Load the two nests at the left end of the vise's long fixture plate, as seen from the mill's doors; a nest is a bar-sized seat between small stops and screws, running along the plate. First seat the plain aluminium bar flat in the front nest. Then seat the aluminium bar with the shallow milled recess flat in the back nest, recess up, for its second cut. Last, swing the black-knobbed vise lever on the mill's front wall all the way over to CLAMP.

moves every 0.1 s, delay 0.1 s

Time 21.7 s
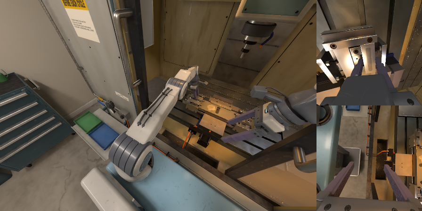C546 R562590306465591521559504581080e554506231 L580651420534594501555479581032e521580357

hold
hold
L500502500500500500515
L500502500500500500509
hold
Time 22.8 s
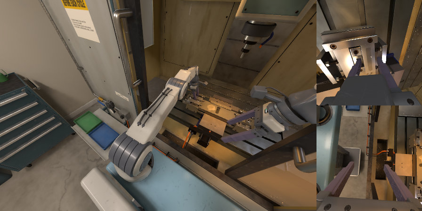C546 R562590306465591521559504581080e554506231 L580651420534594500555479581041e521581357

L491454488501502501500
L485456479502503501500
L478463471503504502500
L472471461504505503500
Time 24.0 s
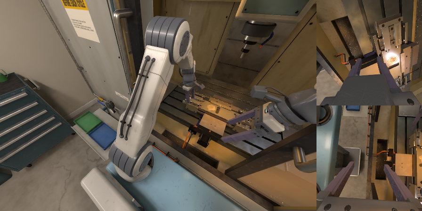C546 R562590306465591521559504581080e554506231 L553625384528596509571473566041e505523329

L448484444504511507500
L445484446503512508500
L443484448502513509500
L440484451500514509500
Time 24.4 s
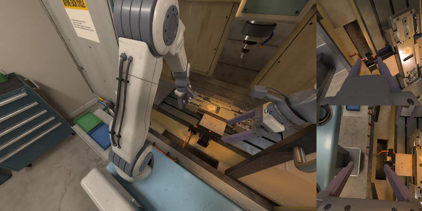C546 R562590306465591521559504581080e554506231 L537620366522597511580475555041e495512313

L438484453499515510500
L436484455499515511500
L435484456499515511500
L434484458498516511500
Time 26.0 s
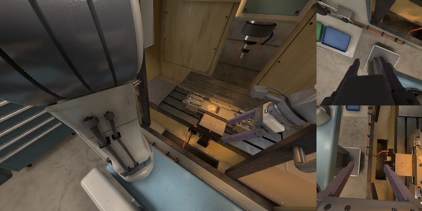C546 R562590306465591522559504581080e554506231 L452611336501600507599500484052e484507278

L446519551508516496500
L451522558508515495500
L454524561508515495500
L456524562508514495500
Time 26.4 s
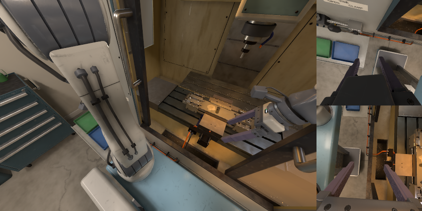C546 R562590306465591522559504581080e554506231 L436616351507599515594498467052e471507296

L457524562508514494500
L458524562508514494500
L459524561508514494500
L463522556508513494500
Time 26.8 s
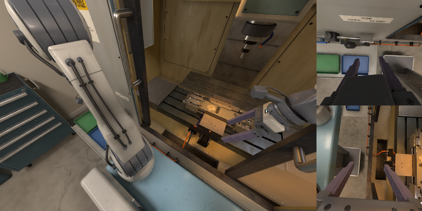C546 R562590306465591522559504581080e554506231 L423623370516597520588495453052e454514313

L470518545507510495500
L479512532505507497500
L488507518
hold
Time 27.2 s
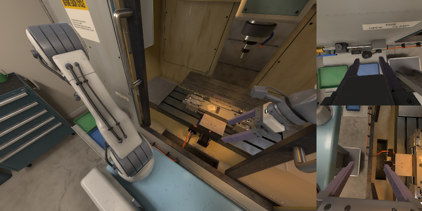C546 R562590306465591522559504581080e554506231 L414628383523594524582494443052e442525324

hold
hold
hold
L502507501
L504515503
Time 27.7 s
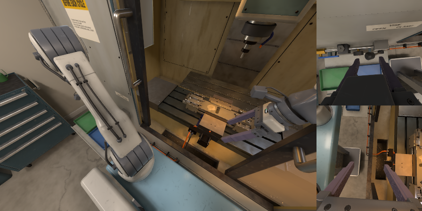C546 R562590306465591521559504581080e554506231 L413629384523594525582495443052e440527326

L507524505
L508528507
L508528507
L506524506
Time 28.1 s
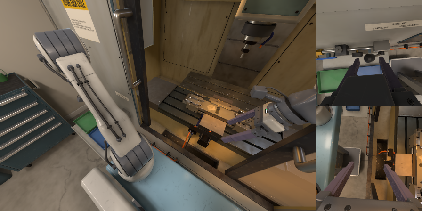C546 R562590306465591521559504581080e554506231 L415635386523594525582495442052e440529328

L504516504
hold
hold
L500501500500499500494
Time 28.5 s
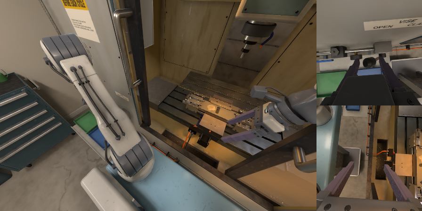C546 R562590306465591521559504581080e554506231 L416641387523594525582495442052e438532331

hold
hold
L500500500500500500494
hold
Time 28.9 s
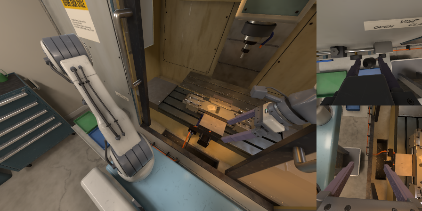C546 R562590306465591521559504581080e554506231 L416641387523594525582495443046e438532331

L500500500500500500494
hold
L499500500500500500494
hold
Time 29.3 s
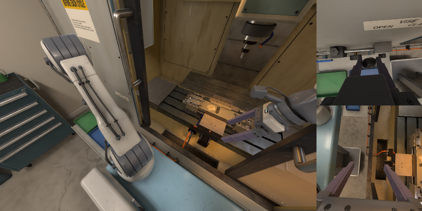C546 R562590306465591521559504581080e554506231 L417641387523594525582494443036e438532331

hold
L500499500
L504497497501500501500
L509493493502500502500
L520489486503500504500
L530486479504500506500
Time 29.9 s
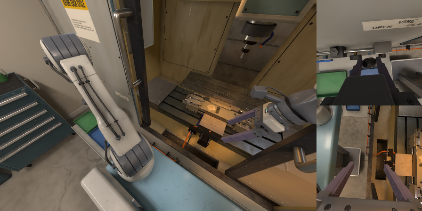C546 R562590306465591521559504581080e554506231 L417640387523594525582495443035e439531330

L541488472506500508500
L549494467506500509494
L550502466507500509500
L546508467506500508494
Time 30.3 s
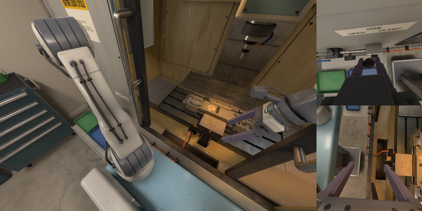C546 R562590306465591521559504581080e554506231 L428637380516594531582505443029e448521323

L536511472504500507500
L528513478502500504500
L517510485
hold
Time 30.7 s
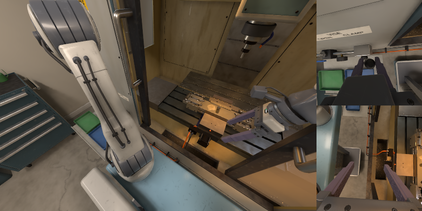C546 R562590306465591521559504581080e554506231 L439638372507592537581517444030e456516318

L504505494498500499494
L502504496498500498500
hold
hold
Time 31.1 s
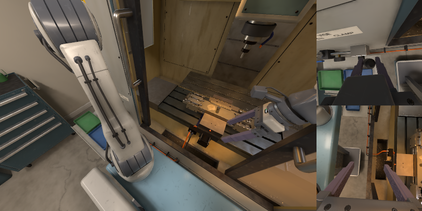C546 R562590306465591521559504581080e554506231 L441639370506592538581518444031e457516318

hold
hold
L499503498498500498525
L498501498
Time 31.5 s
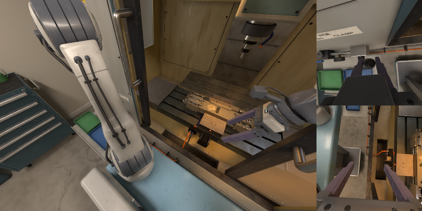C546 R562590306465591521559504581080e554506231 L441639370506592538581518444032e457516318

L495493497
L493484494
L486470490
L478459487
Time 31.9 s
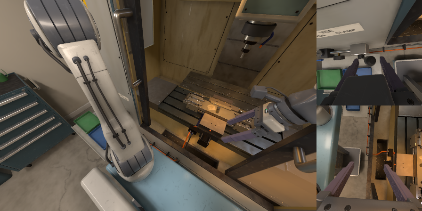C546 R562589306465591521559504581080e554506231 L440637369507593536581516443056e457515317

L470454491
L465455495
L468464499
L474474500
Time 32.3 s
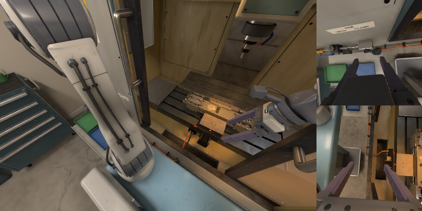C546 R562590306465591521559504581080e554506231 L432624367508593537581516443056e460511307

L485485500
hold
L497497501
hold
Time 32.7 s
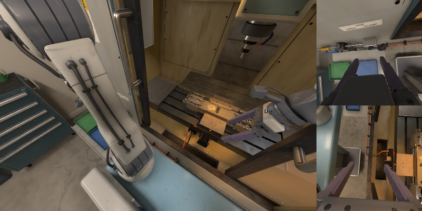C546 R562590306465591521559504581080e554506231 L427619366508593536581515443056e460510305

hold
hold
hold
hold
